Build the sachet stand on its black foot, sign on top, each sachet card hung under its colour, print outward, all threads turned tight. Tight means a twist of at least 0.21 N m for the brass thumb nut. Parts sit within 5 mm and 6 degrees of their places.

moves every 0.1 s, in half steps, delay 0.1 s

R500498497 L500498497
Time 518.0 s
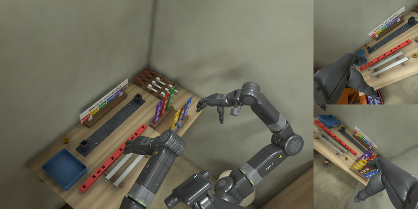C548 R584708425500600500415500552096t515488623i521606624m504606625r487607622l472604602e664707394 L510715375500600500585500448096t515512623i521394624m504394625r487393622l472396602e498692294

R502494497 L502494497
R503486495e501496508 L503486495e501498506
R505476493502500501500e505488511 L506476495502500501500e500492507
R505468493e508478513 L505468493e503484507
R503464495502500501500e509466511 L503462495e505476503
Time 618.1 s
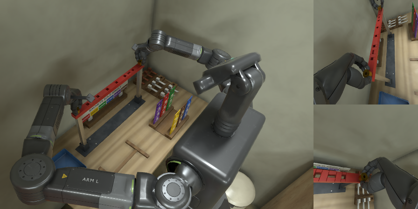C548 R504704505499600500464500593019t514530624i524566626m506563625r490541557l478541551e589675479 L440704418500600499485500401019t516471624i524437625m506435625r490459557l479460551e443654318

R502496497500598497500t503512497i498491497m500497499 L500498497500596500500r500499499l500499500
R501496496500602500500t503513496e409486487 L500498497500600500500r499498499
R499496494500590500500t503514496i498490497m500496499e428438498 L501498498500590500500t499488497i499504499
R501496496500576497500t504515496e445406503 L504498498502578501500t499486496i499505499m499509497
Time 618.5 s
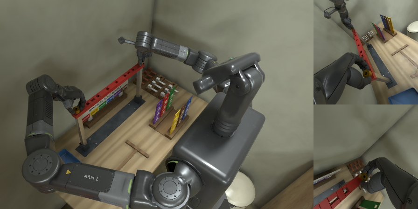C548 R503704505499600500529500596020t514530624i524566625m506563624r490543556l478542551e573671478 L439704418501600500428500430020t515471624i523437625m507435626r490457556l478458551e446660334

R504496498500568497500i499489497e451404498 L504496498502568501500t499485496
R504496498500550500500t503513496i499490497m500497499e459436494 L502496497499550502500
R504494498500526500500t503510497i499491497m500498499 L501496496499524502500
Ri498492498 Lt498489497i500504499m501508497
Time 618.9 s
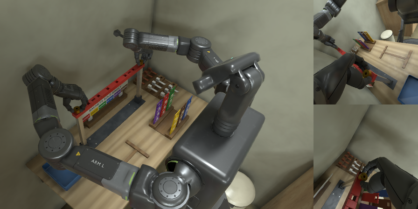C548 R503704505500600500564500577019t515530624i524566625m506563624r490543556l478542551e566658478 L440704418501600500406501465020t515471624i523437625m506435626r489457556l478458551e451658346

R502496497500500500500 Lt498492498i500503499m501506498
Rt503511497i498492498 Li500502499
Lt498492498
L501498498
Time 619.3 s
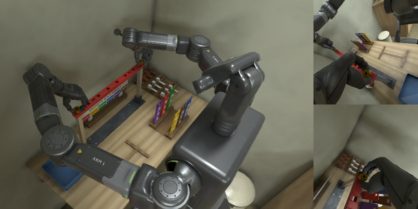C548 R504704505500600500565500576020t515530624i524566626m506563624r490543556l478542551e566658478 L440704418500600500406500466021t515472624i524437625m507435626r489457556l478458551e451658345

R500494497 L500498497t499492498
hold
Rt502512497i499490497
L501496496
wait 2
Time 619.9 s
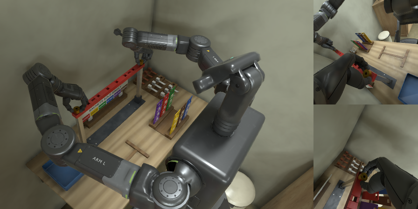C548 R504704505500600500565500576020t515530624i524566625m506563624r490543556l478542551e566658478 L440704418500600500406500465021t515472624i524437625m507435626r489457556l478458551e451658345

R501494496500498500500t502508498i499493498e500488500 Lt499494498m500505498
R501492496502490501500t501502500i500498500m500499500e508480503 L502496497499492502500t500498500i500501500m500501500
R500492497502456501500t500499500i500501500m500501500e531462512 L502498497499456502500t500501500i500499500m500499500
R501494498500418500500t500499500i500501500m500502500e564464519 L501498496500420500500t500501500i500498500m500498500
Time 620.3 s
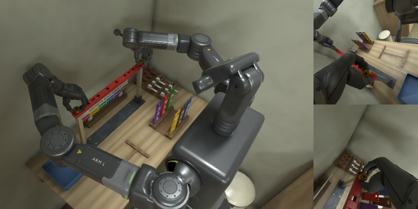C548 R503704505500600500555500584022t516529625i524567626m506563624r490543556l478542551e569654479 L440704419499600499411499455023t515473625i524437625m507434626r489457556l478458551e449659342

R504494495500398500500t499498500i500502500m500503500 L502498491503398500500t500501500i500497500m500498500
R502496494500394500500t499498500i500503500m500503500 L501498493502392501500t500502500i500497500m500498500
R501500498500400500500t500497500i500503500m500503500 L502498497503398500500t500503500i500497500m500497500
R500500500500406500500i500501500r500499502l500499501 L503496500503406500500e492470438
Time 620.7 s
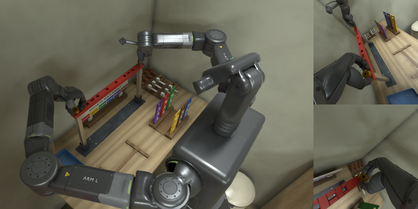C548 R504703505501600500487500599027t515526624i524570626m506567624r490543556l478542551e586652482 L440704418499600499462499408028t514475625i524433625m507431626r489457556l478458551e444659321

R502500501500412500500t500498500i499500500m500502501r501497503l501497503 L501498498501412498500i500498501r500502504l501502502
R500498500500416500500m500502501r500498506l501498505 L501498498501416498500r500501504l501502503
R500498500499418502500r500499504l501499503 L501498498501416498500i500499500m500500499r500501503l501502505
R500498497499416502500r500500503l500500502e528504499 L502498497500416500500i500499500r501502504e501484508
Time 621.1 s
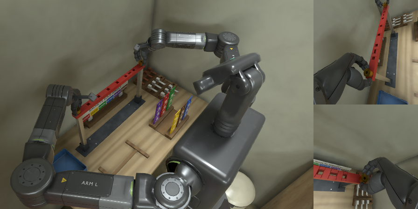C548 R503703505501600500433500574030t515524624i524570626m506569625r490540561l479539555e599653482 L440704418500600500520500402031t514476625i524431626m507429626r490458559l479460554e443651315

R501498498499412502500r500500502l500500502 L502498497500412500500r501502504l500501503
R501498498499412502500r500500502 L501498498502410501500m500501500
R502496501499414502500r500500502 L500498500502412501500r500500502l500500502
R500498500500414500500r500500502l501500502 L500498500500412500500r500500502e510490566
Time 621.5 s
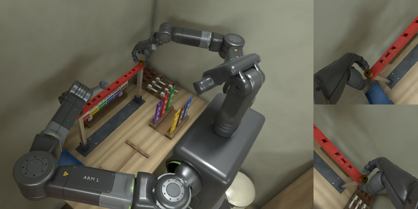C548 R504703505500600500403500523031t515524624i523570626m506569625r490540563l478539557e603655481 L440704418500600500573500431031t514476625i524431626m507430625r491460563l478461557e444650322

R498498499502410501500r500500502 L500498497500410500500l501500502
R498498496502408501500r500500502 L500498497500408500500r500500502
R499496494500402500500l500500501 L500498497500402500500l500500501e524502587
R499496494500396500500l500500501 L501498498500396500500
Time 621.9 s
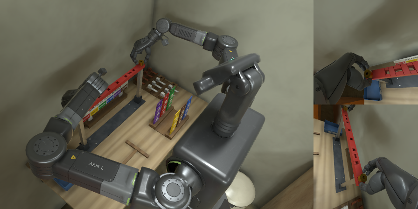C548 R503703505500600501408500461031t515524624i523570626m506569625r490540566l479539559e592658482 L440704418500600501599500489031t514476625i524431626m507430625r491460566l479461559e447649337

R499498494500392500500 L502500497500394500500e539490593
R499500494500394500500 L504502495498396499500e545468588
R501494493500424500500 L501496496500426500500e537466567
L501494496500466500500
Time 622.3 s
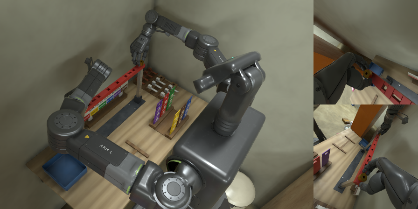C548 R502703505499600499453499412031t515524624i523570626m506569625r490540566l479539559e569657479 L440704418499600500585501552031t514476625i524431626m507430625r491460566l478461559e455645353

hold
hold
R502498497
L500500500
